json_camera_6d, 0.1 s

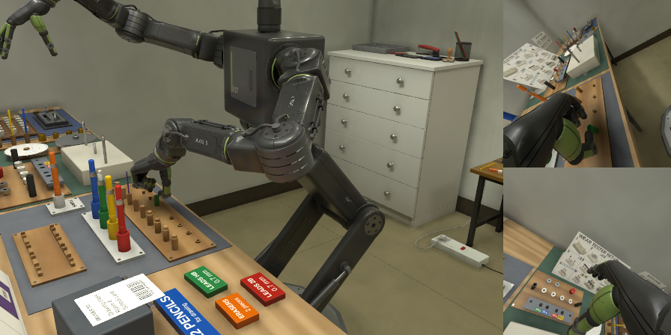R -579 -299 1204, 0 93 36, -90 16 -41, 96, tips 15 -12 123, 21 106 124, 4 106 125, -13 107 122, -28 104 102. L -242 71 1158, -5 92 39, 81 27 -52, 12, tips 17 -28 106, 17 -66 108, 6 -43 74, -10 -40 66, -21 -39 59. Base. Camera 505, 0 -93 -36
{"right": {"position": [-0.579, -0.299, 1.204], "rotation": [0.441, 0.320, -0.838, -0.897, 0.158, -0.412], "gripper": 0.096, "thumb": [0.015, -0.012, 0.123], "index": [0.021, 0.106, 0.124], "middle": [0.004, 0.106, 0.125], "ring": [-0.013, 0.107, 0.122], "little": [-0.028, 0.104, 0.102]}, "left": {"position": [-0.242, 0.071, 1.158], "rotation": [0.582, -0.291, 0.760, 0.811, 0.270, -0.518], "gripper": 0.012, "thumb": [0.017, -0.028, 0.106], "index": [0.017, -0.066, 0.108], "middle": [0.006, -0.043, 0.074], "ring": [-0.010, -0.040, 0.066], "little": [-0.021, -0.039, 0.059]}, "base": [0.000, 0.000, 0.000]}

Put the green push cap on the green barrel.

{"right": {"position": [-0.579, -0.299, 1.204], "rotation": [0.441, 0.321, -0.838, -0.897, 0.158, -0.412], "gripper": 0.096, "thumb": [0.015, -0.012, 0.123], "index": [0.021, 0.106, 0.124], "middle": [0.004, 0.106, 0.125], "ring": [-0.013, 0.107, 0.122], "little": [-0.028, 0.104, 0.102]}, "left": {"position": [-0.243, 0.071, 1.157], "rotation": [0.582, -0.290, 0.760, 0.812, 0.270, -0.518], "gripper": 0.012, "thumb": [0.017, -0.027, 0.107], "index": [0.017, -0.066, 0.108], "middle": [0.006, -0.044, 0.073], "ring": [-0.010, -0.040, 0.065], "little": [-0.022, -0.040, 0.059]}, "base": [0.000, 0.000, 0.000]}
